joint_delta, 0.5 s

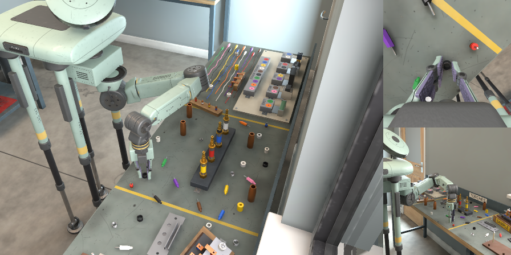R joints -26 103 79 131 73 90 131, 488 -232 872, 0 0 -100, -84 -55 0, 19. Torso joints 602. Base. Camera 1010 -986 1854, -30 70 -64, 92 40 0

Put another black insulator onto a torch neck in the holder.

R493523452474453528496496 B500500500
